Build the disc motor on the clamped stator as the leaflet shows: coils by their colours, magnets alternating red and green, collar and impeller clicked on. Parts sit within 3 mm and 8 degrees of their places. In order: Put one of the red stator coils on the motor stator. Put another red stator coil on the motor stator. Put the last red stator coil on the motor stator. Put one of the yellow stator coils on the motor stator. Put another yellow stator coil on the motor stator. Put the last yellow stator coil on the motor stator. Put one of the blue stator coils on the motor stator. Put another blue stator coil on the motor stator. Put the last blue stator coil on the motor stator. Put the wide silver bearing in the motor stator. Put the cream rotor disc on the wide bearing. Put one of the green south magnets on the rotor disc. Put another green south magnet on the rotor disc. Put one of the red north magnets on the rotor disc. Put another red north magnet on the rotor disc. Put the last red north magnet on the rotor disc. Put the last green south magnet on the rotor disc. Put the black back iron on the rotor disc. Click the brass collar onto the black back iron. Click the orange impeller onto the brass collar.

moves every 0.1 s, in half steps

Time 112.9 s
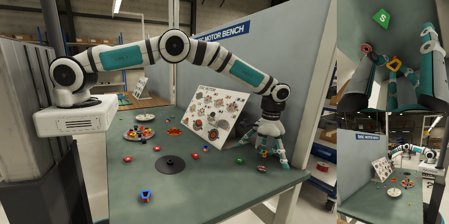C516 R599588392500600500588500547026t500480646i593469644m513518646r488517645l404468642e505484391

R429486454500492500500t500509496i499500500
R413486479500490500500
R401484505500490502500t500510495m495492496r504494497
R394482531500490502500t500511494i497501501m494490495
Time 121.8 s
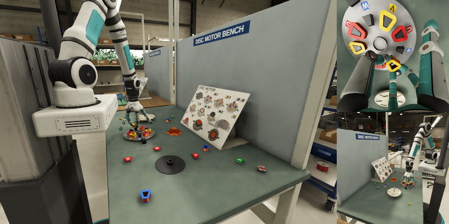C516 R449586475500600500447500585031t500477646i599468640m514519646r487519646l405469643e435431434

hold
R504502499502500502500
R504506499
R502508498502500500500
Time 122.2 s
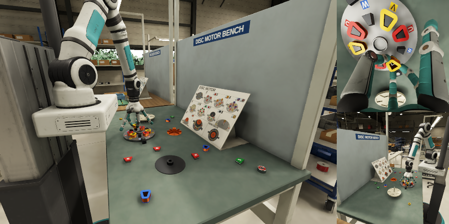C516 R450587475499600501447499585031t500477646i599468640m514519646r487519646l405469643e435431434

R500508498
R500508498
R500508498m493490494
R500508498
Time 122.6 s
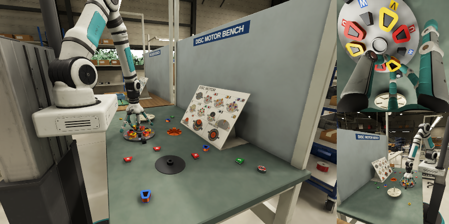C516 R450589475499600501447498585031t500477646i599468640m514519646r487519646l405469643e436433436

R500506498
R500508498
R500508498
R500508498
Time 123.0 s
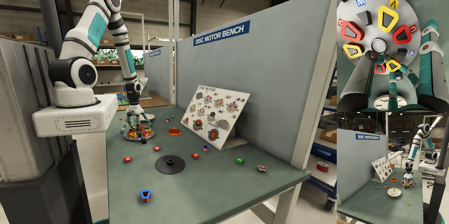C516 R450591475499600501447498585031t500477646i599468640m514519646r487519646l405469643e437434438

R500506498
hold
hold
R500498498t500509496i501500500m495492496r504494497l497499498
Rt500503499m498497499r501498499l499500499
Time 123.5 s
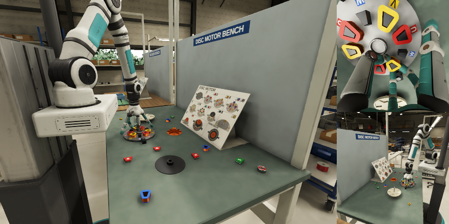C516 R450592475500600501447499585031t500477646i599468640m514519646r486519646l405469643e437434439

Rt500499500m500501500r500501500l499500500
hold
R500498498t500499500i499500501m501500500r500501500l498499499
Ri500500501m501500500r499501500
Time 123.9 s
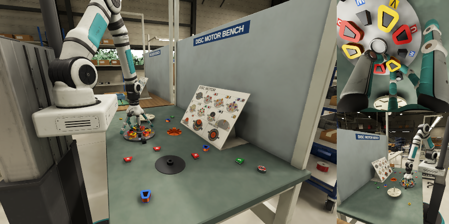C516 R450592475500600502447498585035t500475646i600468640m515521647r486521646l404469643e437434439

Rt500497500i502499499m502503500r498503500l497499498
R500496498t500492500i506498496m505506500r496505500l493498495
R500486498r496505500l492497494
R499474496i505498496m503504500l488496490
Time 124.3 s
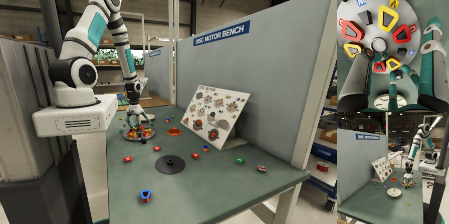C516 R450590475500600502447498585047t500468646i603466638m519526646r482525646l400468640e437434438

R501468494500502500500i504499497l491497493
R506466491i504499497l492497493
R526472475500506500500i504499496
R547478455498510500500i504499496l496499497
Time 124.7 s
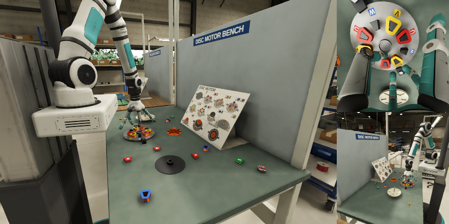C516 R454584471500600502450498586050t500467646i607465635m519527646r481527646l395466636e436429431

R565484432498510500500i506498494l496499496
R576486413498510500500i508497493
R578488403498510500500l496499497
R577492399498508500500
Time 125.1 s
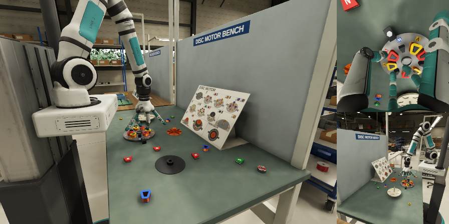C516 R470581453498600501456498590050t500467646i611464630m519527646r481527646l394466635e442426420

R573494396498506500500i503499497
R566494391496506499500l496499497
R559496386i501500499l496499497
R554498383496502499500l496498496
